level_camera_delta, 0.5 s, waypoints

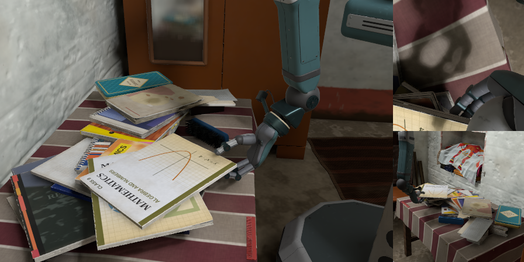R 60 469 729, -95 11 -29, 15 99 -9, 28, tips 14 26 124, 21 69 125, 4 69 125. Camera 1122, 0 47 88, 100 0 0

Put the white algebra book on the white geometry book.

R529500511500500500499t501500500i500500500m500499500
